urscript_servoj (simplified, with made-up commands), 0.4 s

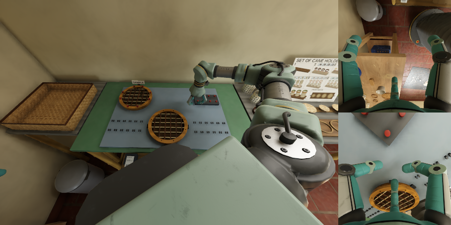R joints 72 69 -88 96 -125 90 22, 445 -444 83, 0 0 -100, -94 35 0, 42, tips 0 -36 138, 22 13 133, -22 13 133. L joints 114 77 -95 120 -123 129 -93, 359 401 317, 0 0 -100, 0 -100 0, 142, tips 0 82 147, 71 -41 147, -71 -41 147. Torso joints 418. Base. Head -30 53. Camera 89 -38 645, 52 -31 -80, -51 -86 0
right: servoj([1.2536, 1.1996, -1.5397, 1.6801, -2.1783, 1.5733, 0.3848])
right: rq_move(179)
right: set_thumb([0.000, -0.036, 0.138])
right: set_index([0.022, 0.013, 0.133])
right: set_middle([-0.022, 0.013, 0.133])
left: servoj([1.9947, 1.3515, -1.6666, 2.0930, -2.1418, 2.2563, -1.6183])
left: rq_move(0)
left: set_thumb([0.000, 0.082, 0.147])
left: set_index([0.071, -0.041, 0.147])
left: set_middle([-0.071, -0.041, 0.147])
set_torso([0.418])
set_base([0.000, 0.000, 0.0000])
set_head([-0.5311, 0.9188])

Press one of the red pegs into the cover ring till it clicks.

right: servoj([1.2524, 1.1303, -1.5242, 1.3848, -2.1172, 1.5551, 0.2589])
right: rq_move(209)
right: set_thumb([0.000, -0.024, 0.133])
right: set_index([0.017, 0.010, 0.133])
right: set_middle([-0.017, 0.010, 0.133])
set_base([0.000, 0.000, 0.0005])
